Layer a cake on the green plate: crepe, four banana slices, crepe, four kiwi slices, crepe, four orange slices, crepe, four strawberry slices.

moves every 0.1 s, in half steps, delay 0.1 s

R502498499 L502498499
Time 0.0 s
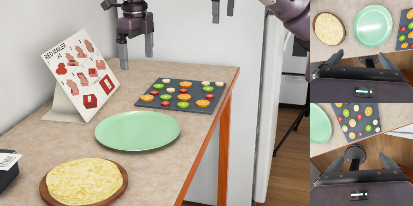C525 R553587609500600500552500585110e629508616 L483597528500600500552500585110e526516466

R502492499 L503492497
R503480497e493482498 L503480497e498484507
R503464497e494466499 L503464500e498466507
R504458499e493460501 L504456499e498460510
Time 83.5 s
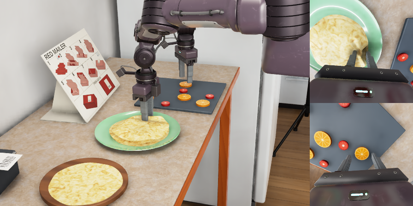C525 R524655646500600500464500593063e589550636 L487659568500600500541500591030e502557502

L500498497
hold
L502498496
R502506499
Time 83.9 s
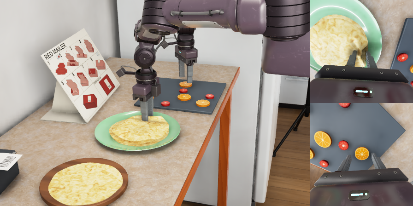C525 R523655646500600500464500593063e589550636 L487659568500600500541500591030e502558503

R503528497
R502538496
R500522497
hold
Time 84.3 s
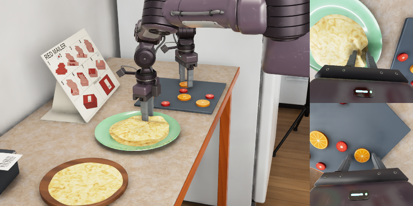C525 R524661646500600500464501593063e587553636 L487659568500600500541500591030e502558502

hold
R502496496501500502484
hold
R500498497500500500500
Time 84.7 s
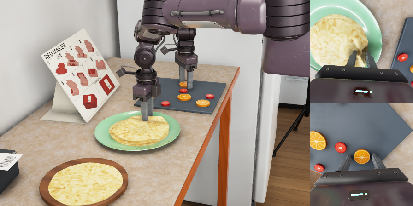C525 R524661646500600500464500593063e587553636 L487659568500600500541500591030e502557502

hold
R503498497500500500497
R503498497
R500490497 L501490494
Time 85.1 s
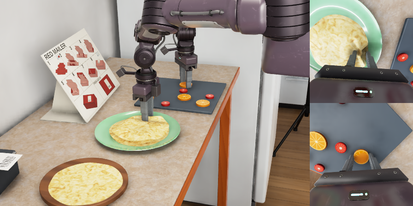C525 R524661646500600500464500593046e587553636 L487659568500600500541500591030e502558502

R499466493 L500468490
R491448479 L491452474
R475446451e482478497 L479454440
R462456425e464480491 L464466413
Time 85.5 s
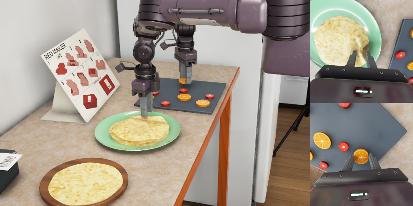C525 R523655644500600500464500593046e588551636 L486654566500600500541500591030e499554499

R450470411 L458480402
R449482410 L460490401
R453490412 L460494404
R453492412 L461494405
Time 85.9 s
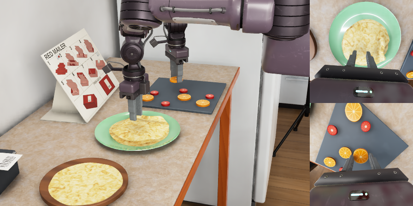C525 R512649626500600500464500593046e580548634 L477649546500600500540500591030e491549479

R453492412e433500469 L461496402
R452494410 L460498401
R451496409 L460500401e498488429
R451496409 L460502401e502488431
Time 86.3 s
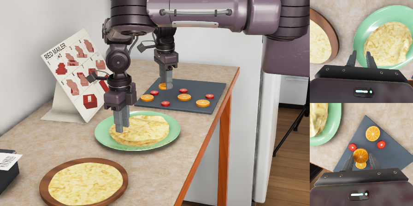C525 R502647607500600500464500593046e567549628 L469648525500600500541500591030e488547460

R452498410 L461502402e506494438
R452498413 L462508407
R452498413 L463520414
R453500412e434508430 L471526430
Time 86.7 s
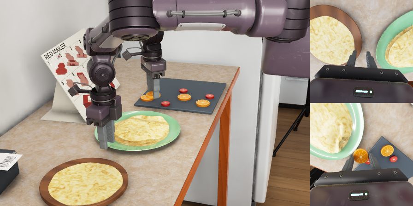C525 R491647587500600500464500593046e553551617 L460649503500600500541500591030e490545444

R453504412e439510423 L488514463
R451504416e441512416 L499502493
R453506414e446508407
R454508416e453500399
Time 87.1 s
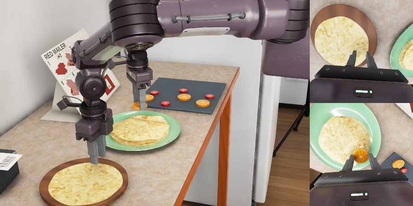C525 R479648567500600500464500593046e540553600 L455653493500600500541500591030e491546439

R454516416
R461524428
R480536457
R493534485498500501518 L504498502
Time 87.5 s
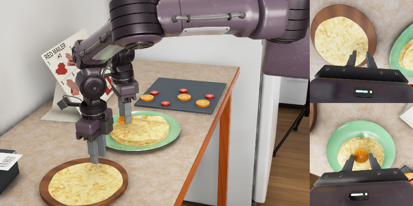C525 R469652548500600500464500593046e532556578 L455653494500600500541500591030e491546439

R502518499
hold
R505498503501500502500
hold
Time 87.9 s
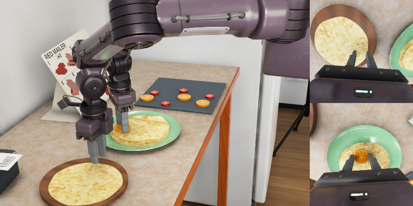C525 R468657546500600499464501593046e532559574 L456653494500600500541500591030e491546439

R504498499
hold
hold
hold
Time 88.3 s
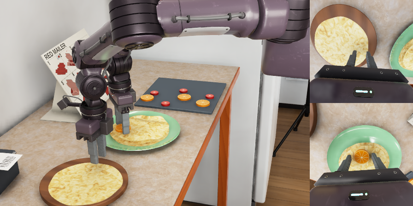C525 R468657546500600500464500593064e532559574 L456653494500600500541500591030e491547439

hold
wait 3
R507500505
R509500505
hold
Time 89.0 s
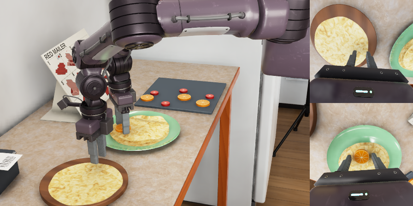C525 R468657546500600500464500593064e532559574 L456653494500600500541500591030e491547439

hold
hold
R509476508
R518454519
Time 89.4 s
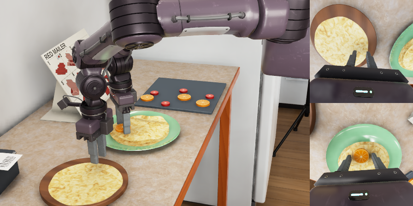C525 R468657547500600500464500593064e532559575 L456653494500600500541500591030e491547439

R538456546
R560470570e529472595
R567480582e539478598
R570488582e545482590
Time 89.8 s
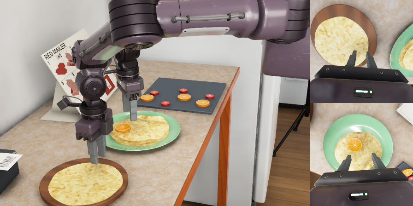C525 R475649556499600500464500593064e536552591 L456653494500600500541500591030e491546439

R572494581
R569496580
R567496582
R569498583
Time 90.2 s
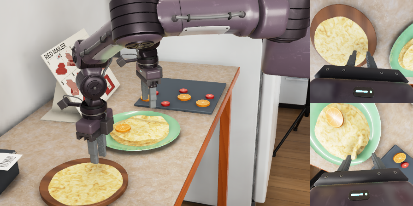C525 R490647574499600500464500593064e548549612 L456653494500600500541500591030e491546439

R569500583e565490553
R569502583e568490551 Le498500507
R569504580e572494547
R569506580
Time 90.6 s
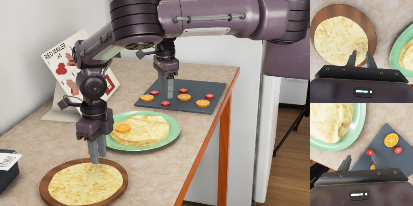C525 R505647593499600500464500593064e564547626 L456653494500600500541500591030e491547439

R566514580
R561522574
R541530547
R519532520
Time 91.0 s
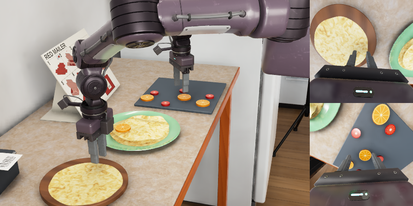C525 R519651611499600500464500593064e581548634 L456653494500600500541500591030e491546439

R504518505
R502504499
hold
R503498497
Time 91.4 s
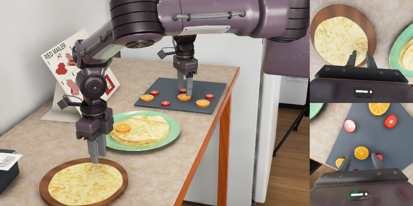C525 R521655614500600500464500593064e583550635 L456653494500600500541500591030e491546439

hold
hold
R500498497
R497498497
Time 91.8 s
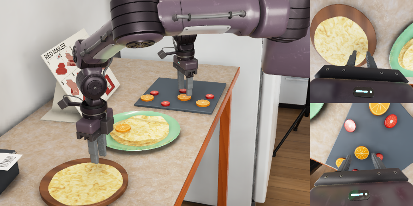C525 R521655614500600500464500593064e583550635 L456653494500600500541500591030e491546439

hold
hold
hold
R503522497
R502544499500500500483
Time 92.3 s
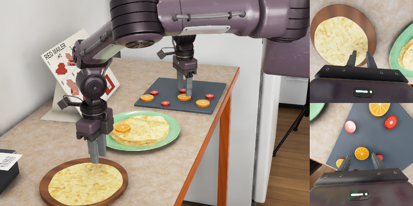C525 R520655613500600500464500593064e582550635 L456653494500600500541500591030e491546439

R502532499e482512494
R502508499e489500496
hold
hold
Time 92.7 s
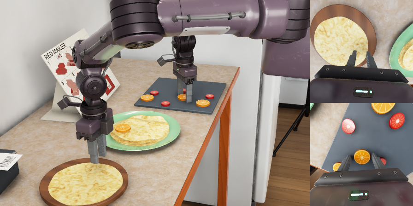C525 R520662613500600500464500593064e580552634 L456653494500600500541500591030e491546439

hold
R502496499
R500474497
R497452490
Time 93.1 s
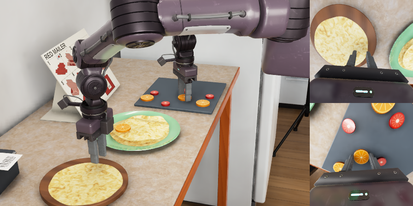C525 R520661613500600500464500593047e580552634 L456653494500600500541500591030e491546439

R481444461
R467448431
R457462413e430486469
R452480407
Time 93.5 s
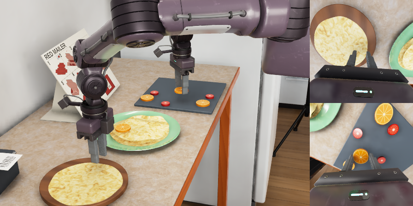C525 R516650605499600500464500593047e577548633 L456653494500600500541500591030e491546439

R451490406
R454492406
R455494405e423504441
R454496406
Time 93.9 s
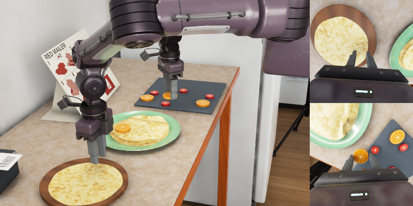C525 R505647584500600500464500593047e561548624 L456653494500600500541500591030e491546439

R451498406
R451502406
R454504406
R455508408e444512414
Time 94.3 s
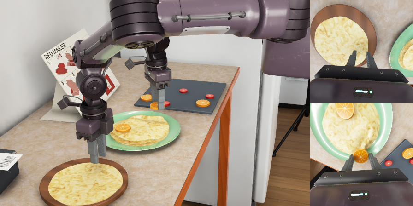C525 R494648563500600500464500593047e546550608 L456653494500600500541500591030e491546439

R455516410
R459526419
R475536448
R491540479498500501516
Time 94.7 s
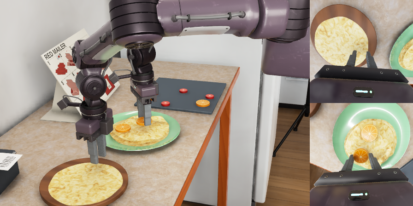C525 R484652543500600500464500593047e535554589 L456653494500600500541500591030e491546439

R500524497
R503506503
hold
hold
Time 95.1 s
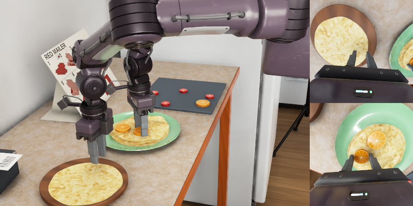C525 R483657540500600500464500593047e534558585 L456653494500600500541500591030e491546439

hold
hold
hold
hold
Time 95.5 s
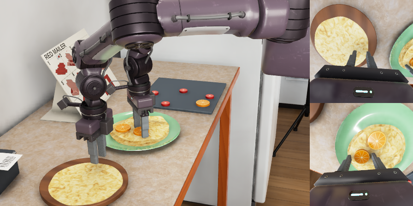C525 R483657540500600500464500593063e534558585 L456653494500600500541500591030e491546439

hold
R504498502
R505498503
hold
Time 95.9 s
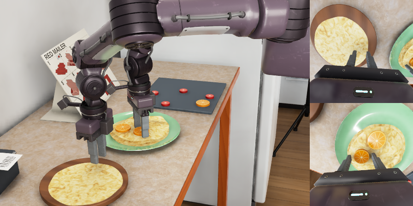C525 R483657540500600500464500593063e534558585 L456653494500600500541500591030e491546439

hold
hold
R508476506
R518456516
R539456541e518470553
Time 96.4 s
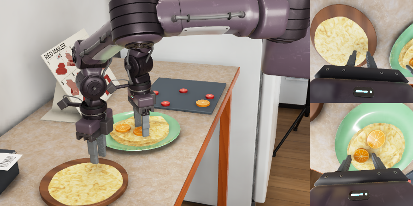C525 R483655540500600500464500593063e534557586 L456653494500600500541500591030e491546439

R560468560e529474572
R570480572e541480581
R570490572e548490577
R570494572
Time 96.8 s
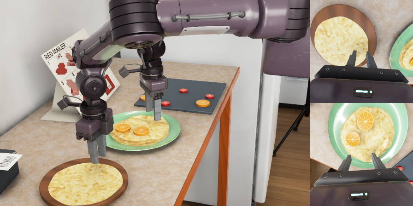C525 R494648552499600500464500593063e541551602 L456653494500600500541500591030e491546439

R569496571
R569496571502500499500
R571498571
R570500572e571490555
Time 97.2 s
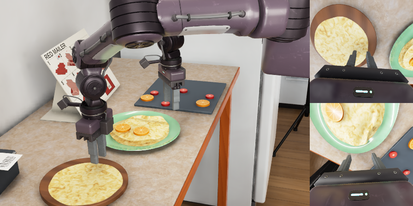C525 R509647568500600500464500593063e555550619 L456653494500600500541500591030e491546439

R571502574e578492550
R570504572e580498543
R569508571e584498539
R567514569
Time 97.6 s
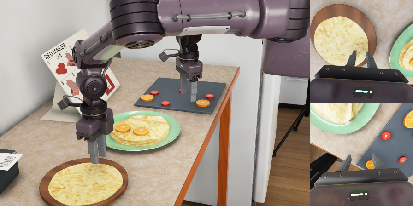C525 R524648585500600500464500593063e573548631 L456653494500600500541500591030e491547439

R562522563
R542530541
R520532518
R505520503
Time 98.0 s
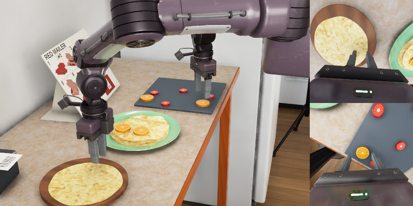C525 R536653598500600500464500593063e589550637 L456653494500600500541500591030e491546439

hold
hold
R502498499
R503502500
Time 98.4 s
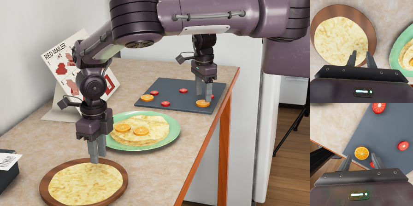C525 R536655599500600500464500593063e590551637 L456653494500600500541500591030e491546439

R502522499
R502540499
R502530499
hold
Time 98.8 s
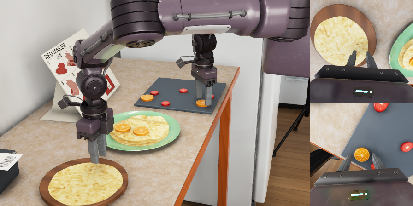C525 R537660599500600500464500593063e588553636 L456653494500600500541500591030e491546439

hold
R502498499500500500484
hold
hold
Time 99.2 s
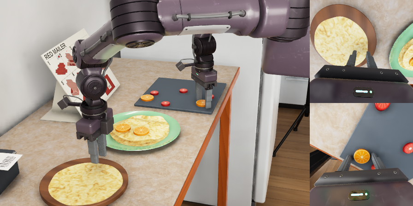C525 R536661599500600500464500593063e588554636 L456653494500600500541500591030e491546439

hold
hold
hold
R502494499
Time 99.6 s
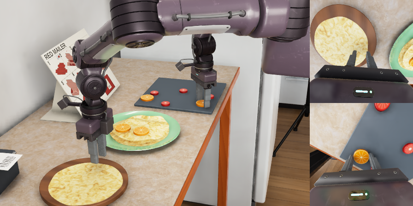C525 R536662599500600500464500593047e587554636 L456653494500600500541500591030e491546439

R500474497
R492452494e496478501
R465444477e465476492
R437446461e434480479
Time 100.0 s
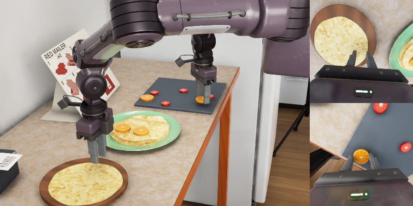C525 R535656598500600500464500593047e588551636 L456653494500600500541500591030e491546439

R417462449500500500500e408484467
R407480444
R409490443
R410494445
